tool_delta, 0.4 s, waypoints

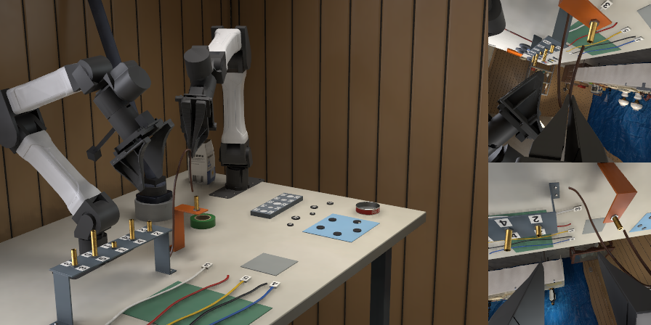R -206 487 1604, 59 79 -18, 38 -7 92, 75. L -122 458 1702, -13 47 -87, 99 6 -12, 4. Camera 686, 0 27 96, 100 2 0

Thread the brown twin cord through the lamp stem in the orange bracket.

R500500500 L500500500500500500496
